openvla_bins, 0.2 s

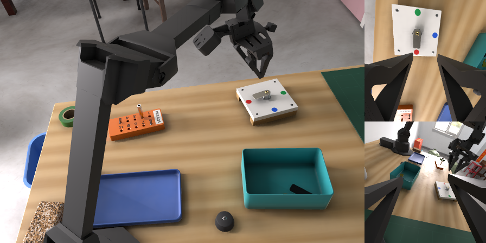R 430 -93 550, -95 29 16, -21 -90 38, 66. L 168 -116 714, 31 69 66, 25 61 -75, 36. Camera 1397, -9 -67 -73

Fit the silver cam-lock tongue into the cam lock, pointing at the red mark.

128 128 128 128 128 128 255 125 127 123 128 128 128 137
